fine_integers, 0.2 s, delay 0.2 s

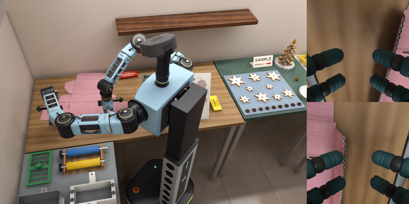R 348 99 88, -7 7 -99, -76 64 10, 30, tips 19 -23 109, 19 23 109, -19 23 109, -19 -23 109. L 556 312 82, -6 4 -100, 68 -73 -7, 30, tips 19 23 109, 19 -23 109, -19 -23 109, -19 23 109. Base. Camera -461 807 1351, 39 -56 -73, -80 -60 3
34842,9931,8830,13034,-28181,-1469,2967,1851,-2315,10917,1857,2272,10899,-1857,2304,10933,-1857,-2315,10866,55583,31232,8209,-28688,-11240,580,2984,1859,2303,10904,1857,-2301,10930,-1857,-2314,10915,-1857,2282,10893,0,0,0

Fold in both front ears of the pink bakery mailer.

32927,10940,8284,11347,-28695,-2044,2984,1850,-2251,10883,1857,2316,10917,-1857,2269,10916,-1857,-2348,10865,56744,33018,8264,-27986,-10981,821,2974,1859,2309,10910,1857,-2288,10922,-1857,-2387,10953,-1857,2303,10867,-1,-5,-3
